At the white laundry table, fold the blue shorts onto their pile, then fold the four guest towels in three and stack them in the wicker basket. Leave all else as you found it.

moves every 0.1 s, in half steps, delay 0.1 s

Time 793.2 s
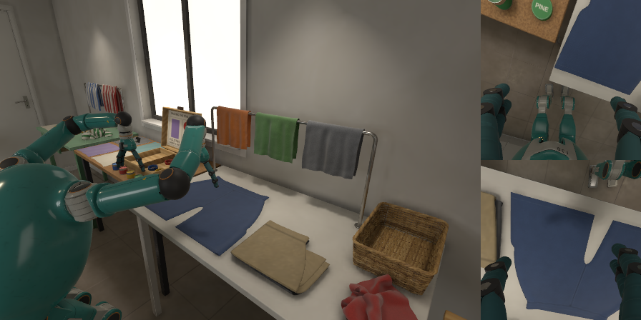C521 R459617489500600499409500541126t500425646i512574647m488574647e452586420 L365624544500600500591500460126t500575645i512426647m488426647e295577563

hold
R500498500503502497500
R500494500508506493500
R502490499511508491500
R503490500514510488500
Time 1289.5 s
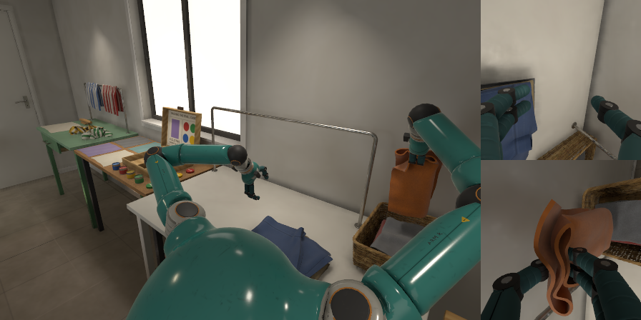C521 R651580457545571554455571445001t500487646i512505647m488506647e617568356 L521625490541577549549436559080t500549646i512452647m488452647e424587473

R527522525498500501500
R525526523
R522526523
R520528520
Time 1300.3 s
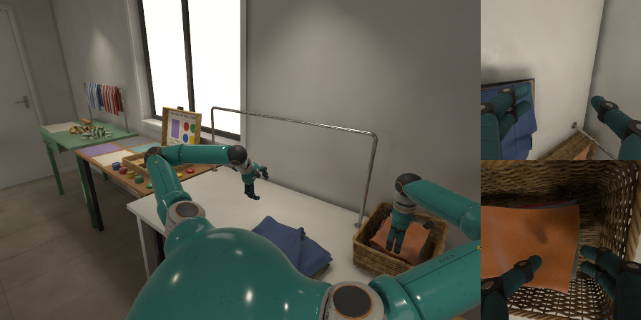C521 R631646430511599512437517424050t500466645i512533646m488533646e627585348 L521625490541577549549436559080t500549646i512452647m488452647e424587473

R499476498
R499476498
R499476498
R499478498e496486498
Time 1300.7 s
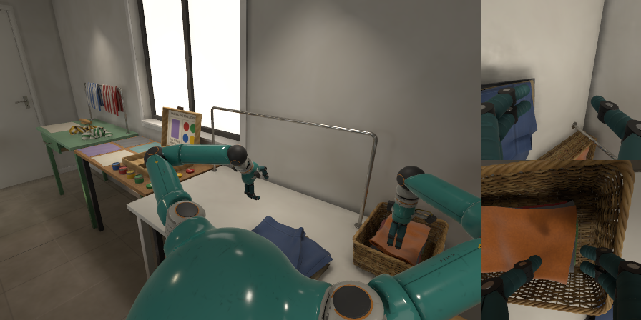C521 R631640429510599512437515424050t500466645i512533646m488533646e627583347 L521625490541577549549436559080t500549646i512452647m488452647e424587473

R499478498e495484497
R499478498
R499480498
R500480500
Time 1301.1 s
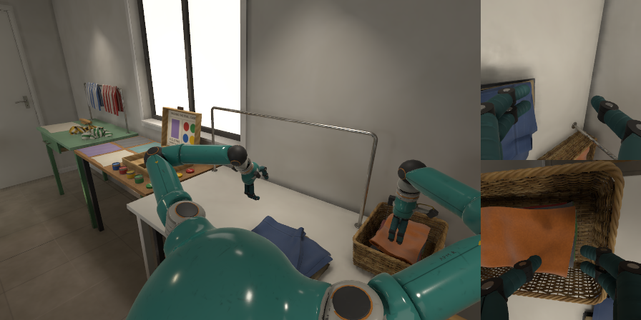C521 R630635429510599512437516424050t500466645i512533646m488533646e626581347 L521625490541577549549436559080t500549646i512452647m488452647e424587473

R500480500
R500488500
hold
hold
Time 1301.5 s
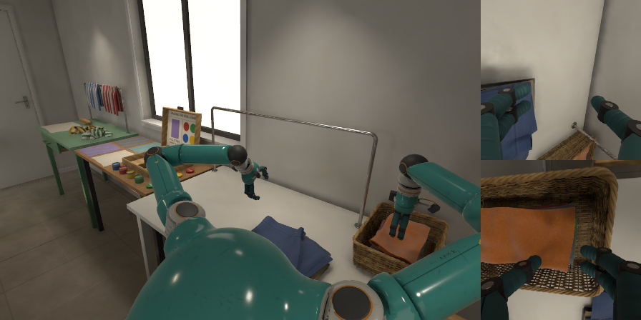C521 R630632429510599512437516424050t500466645i512533646m488533646e625579347 L521625490541577549549436559080t500549646i512452647m488452647e424587473

R498488491t500498500i500502500m500502500
R496474483t500495500i500505500m500504500
R492464475t500495500i500505500m500505500
R490462469498502501500
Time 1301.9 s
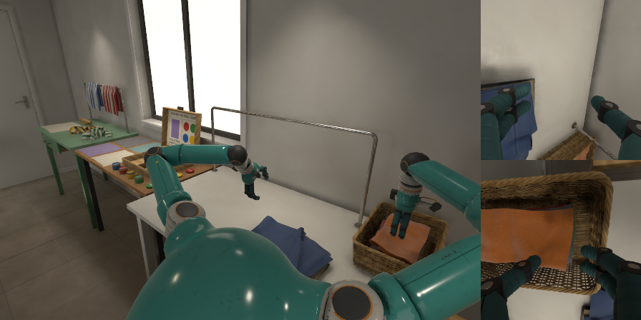C521 R630629427510599512437516424053t500464645i512534646m488534646e625578346 L521625490541577549549436559080t500549646i512452647m488452647e424587473

R488462465t500494500i500506500m500506500
R489466462498500501500t500496500i500504500m500504500
R486468456t500492500i500508500m500508500
R484472453498500504500t500497500i500504500m500504500e497486460
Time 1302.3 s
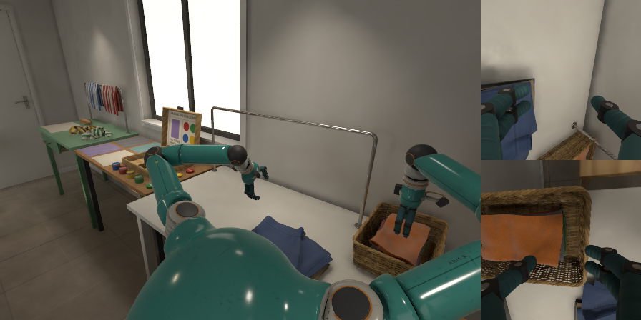C521 R628621420510599511436515424064t500458645i512540646m488540646e625576339 L521625490541577549549436559080t500549646i512452647m488452647e424587473

R485476449t500492500i500508500m500508500
R484478448497500503500t500497500i500504500m500503500
R483482446t500491500i500508500m500508500
R481484448t500497500i500503500m500503500
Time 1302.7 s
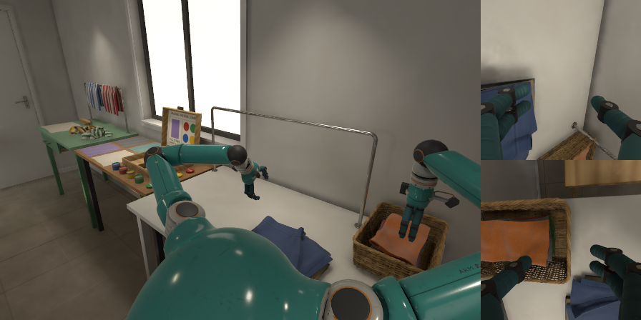C521 R624615409508599510436513424078t500452645i512547647m488547646e625574330 L521625490541577549549436559080t500549646i512452647m488452647e424587473

R484488448498500501500t500492500i500508500m500508500
R485492452497500503500t500498500i500503500m500503500
R486494456t500493500i500507500m500507500
R488496465m500505500
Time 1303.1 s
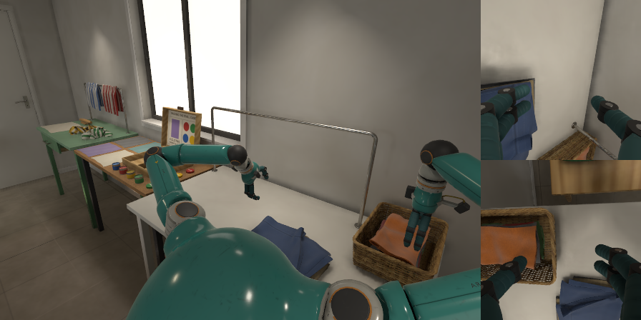C521 R620612397507599509436512424090t500446646i512553647m488553647e625575320 L521625490541577549549436559080t500549646i512452647m488452647e424587473

R493500480
hold
hold
hold
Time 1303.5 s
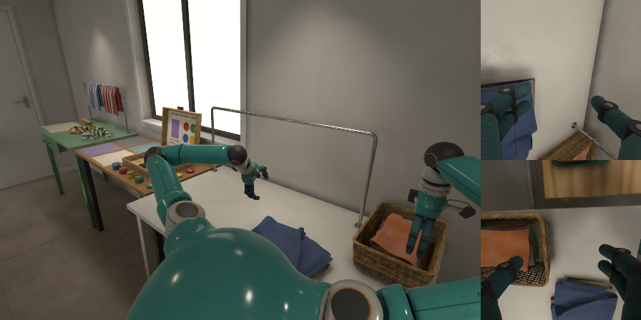C521 R619612392507599509436511424099t500441646i512557647m488557647e624576316 L521625490541577549549436559080t500549646i512452647m488452647e424587473

R499496498t500498500i500502500m500502500 L497492497t500503500i500498500m500497500
R497494497t500497500i500504500m500504500 L493484492498500501500t500504500i500496500m500496500
R496492495t500496500 L489478491t500506500i500494500m500494500
R496490495i500503500m500503500 L487476490498500501500t500503500i500496500m500497500
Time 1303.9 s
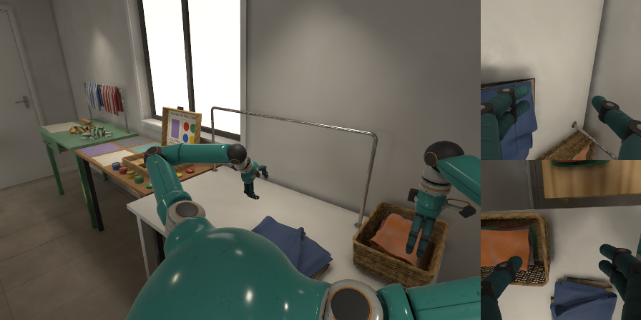C521 R618611392507599508436511424102t500440646i512559647m488559647e624576316 L520623489541577549549436559083t500551646i512451647m488450647e424587473

R496488495502500499500t500496500i500504500m500504500 L485472489497500503500t500507500i500493500m500493500
R495488494 L485468486t500503500i500497500m500497500
R495488494t500495500i500506500m500506500 L484466485497500503500t500510500i500490500m500490500
R495488494502500499500t500497500i500503500m500503500 L483466486t500503500i500498500m500497500
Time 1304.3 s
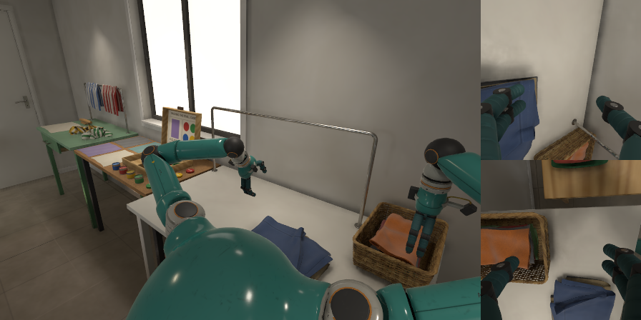C521 R617609391507599509436512424111t500435646i512563647m488563647e624575315 L517617487540578548550438560096t500557646i512444647m488444647e422585472

R495488494t500494500i500506500m500506500 L484468487498500501500t500510500i500491500m500490500
R495488494t500497500i500502500m500502500 L484470487497500503500t500502499i500498499m500498499
R495488494t500495500i500505500m500505500 L485470486t500510499i500490499m500490499
R496490495502498499500m500502500 L487472488498500501500t500502500i500497500m500498500
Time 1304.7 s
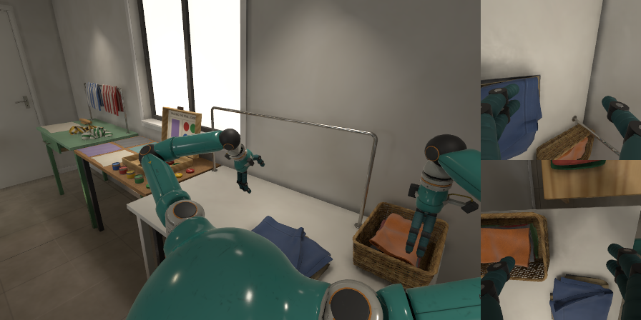C521 R616606390508599510436513424123t500429646i512569647m488569647e623575315 L513610484538580547551440561111t500565646i512437647m488437647e421584470

R496492495t500496500i500504500m500504500 L489478491498500501500t500510500i500490500m500490500
R497494497e496492495 L492484494498500501500
L496492495
hold
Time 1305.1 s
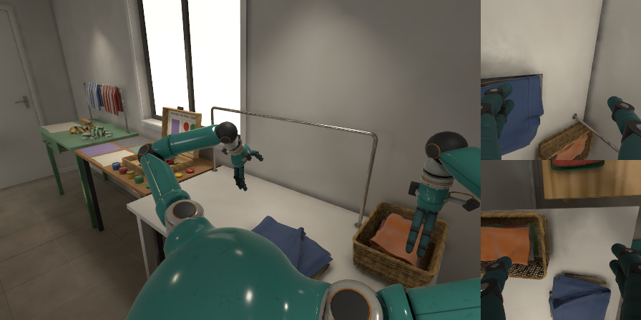C521 R615604389509599511437514424126t500425645i512574647m488574646e623574314 L511605482538581546552441562126t500573646i512428647m488428647e421583470

L500500500
hold
hold
hold
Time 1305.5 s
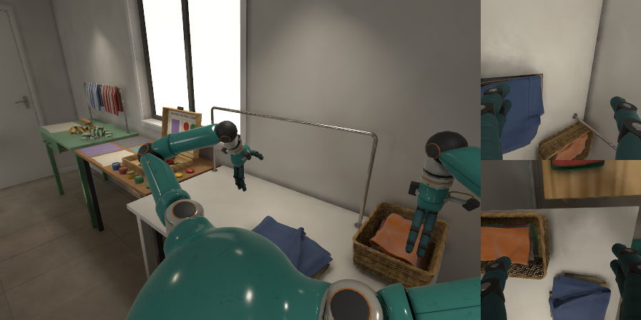C521 R615604389509599511437514424126t500425645i512574647m488574647e623574314 L511604482538581546552441562126t500575645i512426647m488426647e420583470

hold
hold
hold
hold
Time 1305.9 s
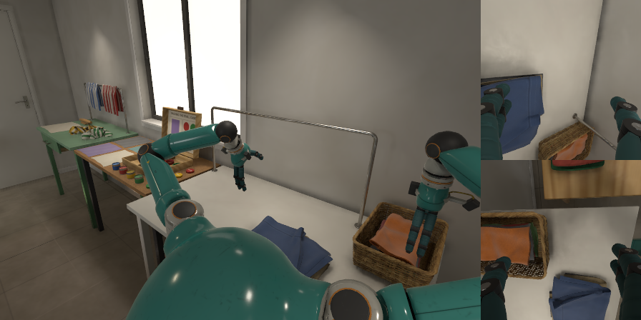C521 R615604389509599511437514424126t500425645i512574647m488574647e623574314 L511604482538581546552441562126t500575645i512426647m488426647e420583470

done
